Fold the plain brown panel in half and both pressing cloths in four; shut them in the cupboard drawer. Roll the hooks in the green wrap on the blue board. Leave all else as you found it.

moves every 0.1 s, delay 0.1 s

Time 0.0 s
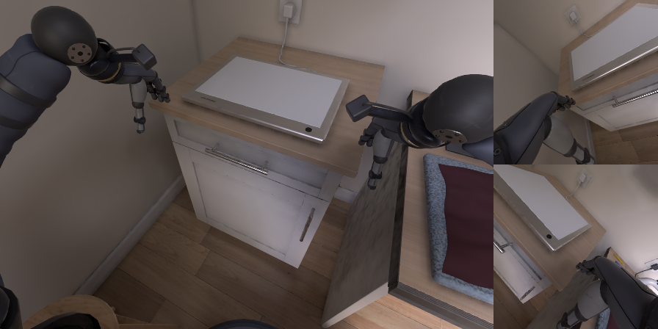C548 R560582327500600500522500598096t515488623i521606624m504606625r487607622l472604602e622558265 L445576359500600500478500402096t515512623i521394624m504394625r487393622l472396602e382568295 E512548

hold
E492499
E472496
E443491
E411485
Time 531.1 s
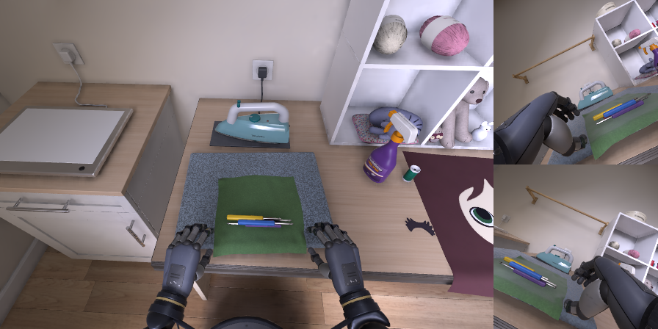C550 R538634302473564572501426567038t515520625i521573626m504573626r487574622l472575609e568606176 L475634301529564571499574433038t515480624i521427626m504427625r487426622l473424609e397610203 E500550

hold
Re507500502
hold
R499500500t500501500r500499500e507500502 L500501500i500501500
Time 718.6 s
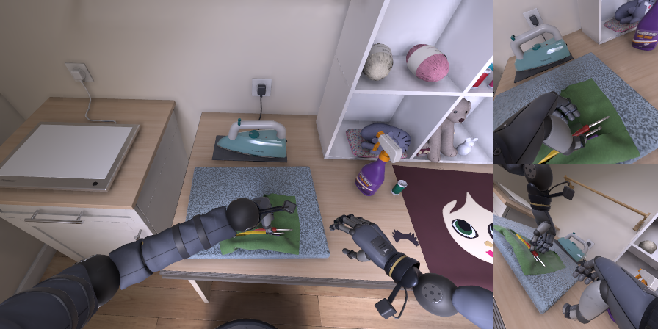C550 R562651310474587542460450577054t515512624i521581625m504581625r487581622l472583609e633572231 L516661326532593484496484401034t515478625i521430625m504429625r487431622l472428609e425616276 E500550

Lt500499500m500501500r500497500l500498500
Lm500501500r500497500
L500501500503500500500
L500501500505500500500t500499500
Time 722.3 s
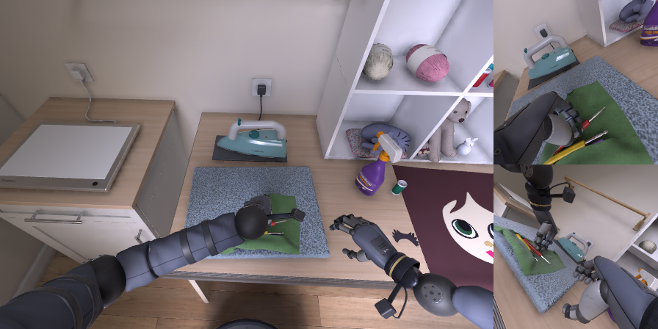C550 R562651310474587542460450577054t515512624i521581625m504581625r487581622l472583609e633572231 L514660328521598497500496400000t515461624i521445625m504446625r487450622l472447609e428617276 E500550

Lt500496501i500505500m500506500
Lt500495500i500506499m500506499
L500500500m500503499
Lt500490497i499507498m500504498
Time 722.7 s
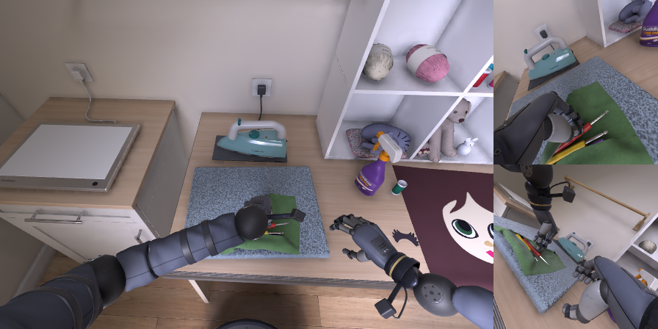C550 R562651310474587542460450577054t515512624i521581625m504581625r487581622l472583609e633572231 L515660328521598497500497400000t515461626i521447626m504450627r487452622l472451609e428617276 E500550

Lt501485495i499509497m500505497
Lt501482493i499510496m501506497
hold
hold
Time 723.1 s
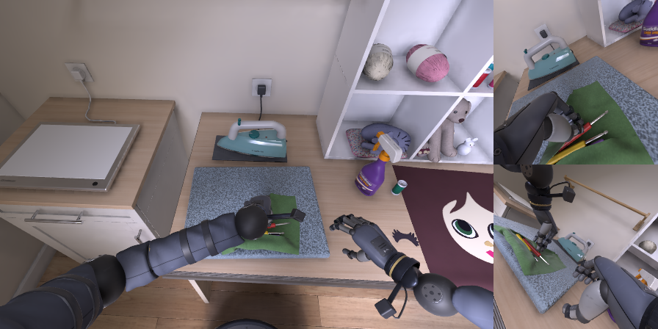C550 R562651310474587542460450577054t515512624i521581625m504581625r487581622l472583609e633572231 L515660328521598497500497400000t516460625i522448626m504452625r487453622l472451609e428617276 E500550

L500501499
hold
hold
hold
L498495502500499500500
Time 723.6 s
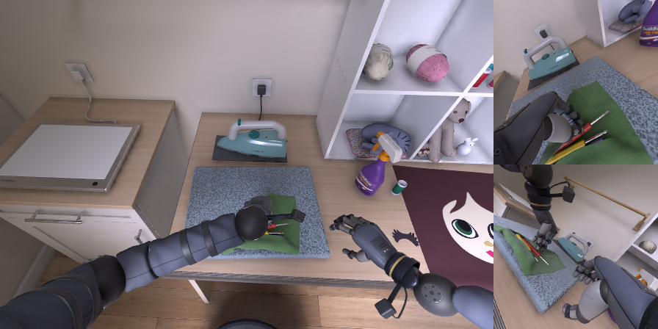C550 R562651310474587542460450577054t515512624i521581625m504581625r487581622l472583609e633572231 L515660328521598497500497400000t516460625i522448626m505452626r487453622l472451609e428617276 E500550

L496490503500498500500e498496505
L495487504500497500500m500504498
L494487504500497500500
L490487509500496499500
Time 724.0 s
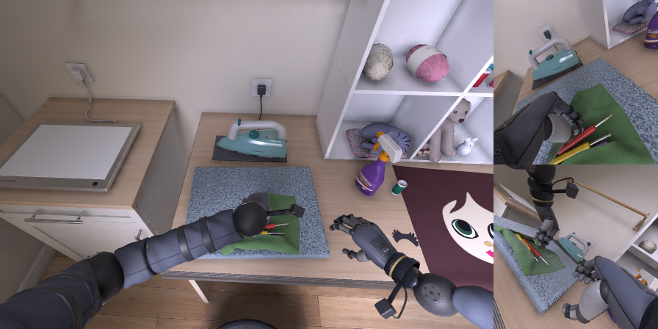C550 R562651310474587542460450577054t515512624i521581625m504581625r487581622l472583609e633572231 L513656329521598497503497400000t516460625i522448626m504452625r487453622l472451609e427616277 E500550

L484487513500495499500
L481487515500495498500
L480488515500494497500
L479493515501494498500
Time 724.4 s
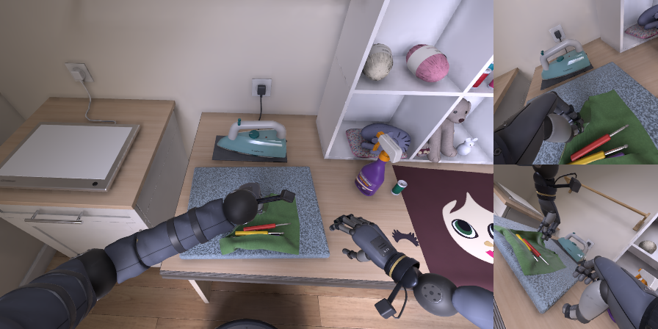C550 R562651310474587542460450577054t515512624i521581625m504581625r487581622l472583609e633572231 L506650335524597499510497401000t516460625i522448626m504452625r487453622l472451609e424614278 E500550

L479498515502494498500
L479501516503494498500e486496498
L479502516503494498500
L480505515504495499500
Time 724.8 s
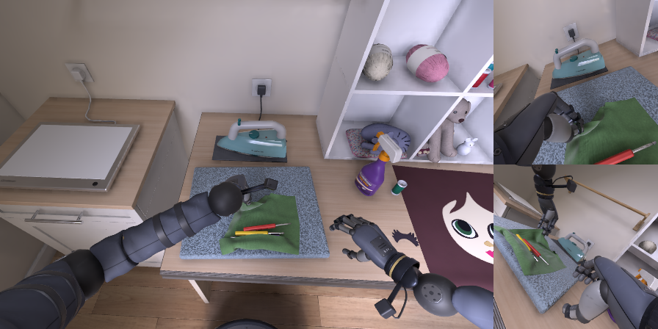C550 R562651310474587542460450577054t515512624i521581625m504581625r487581622l472583609e633572231 L498650342526596504519499402000t516460625i522448626m504452625r487453622l472451609e419613277 E500550

L482509512504496499500
L483511511504496498500
L483511510504497498500
L487509508503498499500
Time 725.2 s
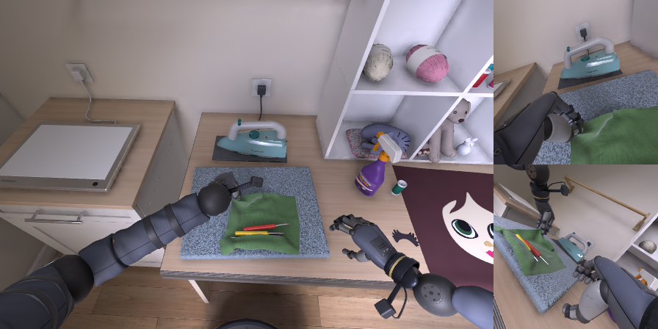C550 R562651310474587542460450577054t515512624i521581625m504581625r487581622l472583609e633572231 L490653347528595511525504403000t516460625i522448626m504452625r487453622l472451609e414613275 E500550

L491507505503499499500
L494507503502499499500
L493508503502499499500
L493507503502499499500
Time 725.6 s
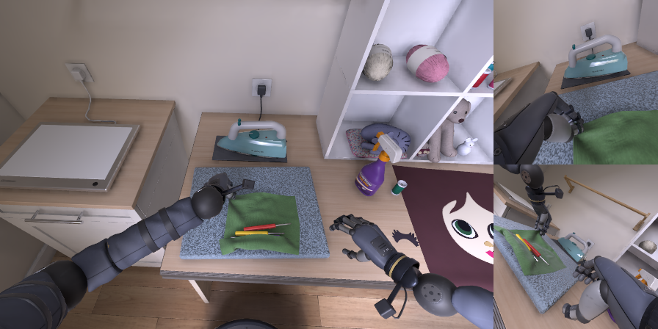C550 R562651310474587542460450577054t515512624i521581625m504581625r487581622l472583609e633572231 L486657350530594515527507404000t516460625i522448626m504452625r487453622l472451609e412614272 E500550

L493507503502499499500
hold
hold
hold
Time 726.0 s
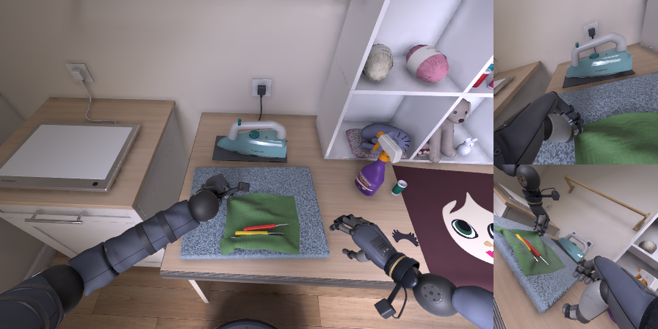C550 R562651310474587542460450577054t515512624i521581625m504581625r487581622l472583609e633572231 L484659351530594517528509404000t516460625i522448626m504452625r487453622l472451609e410614271 E500550

L500500500
hold
R497500499500499500500
R490499497499497502500
R480499495497494505500
R471498491495491507500
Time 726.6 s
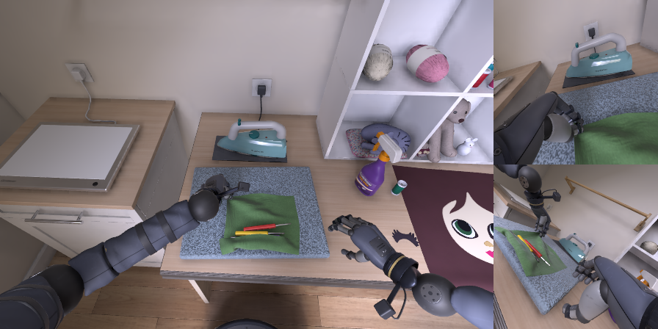C550 R561651309472587541459450576054t515512624i521581625m504581625r487581622l472583609e633573231 L484659351530594517528509404000t516460625i522448626m504452625r487453622l472451609e410614271 E500550

R463498487494489508500
R458499484492487508500e492520499
R455500481489485507500e490524500
R455501479488485505500e489525503
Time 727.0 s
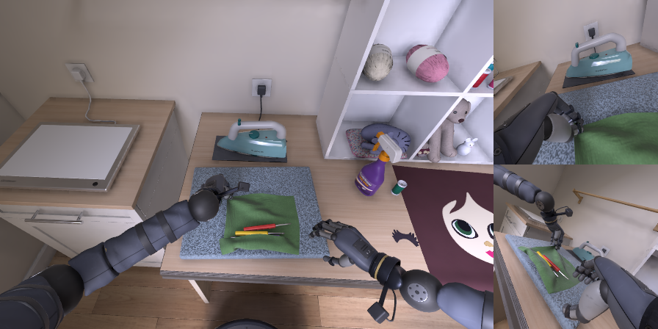C550 R543650303455586525451453573054t515512624i521581625m504581625r487581622l472583609e629582231 L484659351530594517528509404000t516460625i522448626m504452625r487453622l472451609e410614271 E500550

R457502479487486502500e487526506
R461504482486488498500e485526508
R468506487487492493500e483527510
R474507493488496489500e482527512
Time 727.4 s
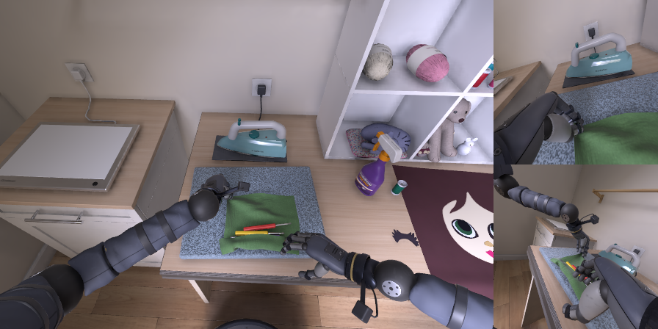C550 R527652294451587502439465571054t515512624i521581625m504581625r487581622l472583609e625590233 L484659351530594517528509404000t516460625i522448626m504452625r487453622l472451609e410614271 E500550

R481507502489502487500e480527513
R487505512492508486500e478525514
R492501519495513485500e478523515
R496496525498518486500e477521516
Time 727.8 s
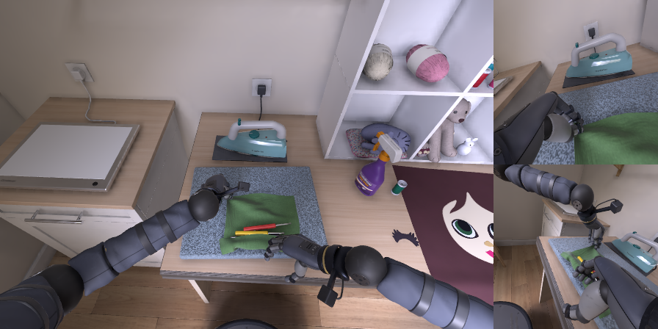C550 R519655294467594488436487576054t515512624i521581625m504581625r487581622l472583609e616602238 L484659351530594517528509404000t516460625i522448626m504452625r487453622l472451609e410614271 E500550

R500491530501522488500e478519516
R502486532504525491500e478517516
R503482531505525493500e479515515
R504480528506524496500e481512514
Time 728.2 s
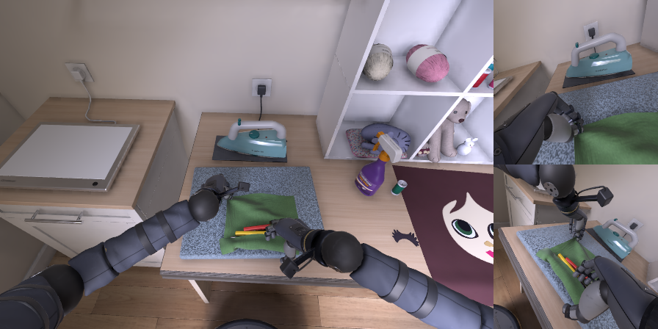C550 R519651307481598496461496592054t515512624i521581625m504581625r487581622l472583609e607610245 L484659351530594517528509404000t516460625i522448626m504452625r487453622l472451609e411614271 E500550

R505481523506522498500e484509511
R505483518506518500500e487507509
R504486513505514500500e490505507
R502491508503509500500e493503505
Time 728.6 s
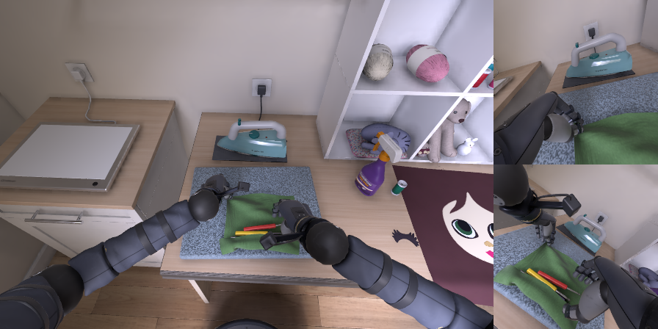C550 R521643318485598510492489599054t515512624i521581625m504581625r487581622l472583609e600614250 L484659351530594517528509404000t516460625i522448626m504452625r487453622l472451609e411614271 E500550

R500496504
R500499501
hold
hold
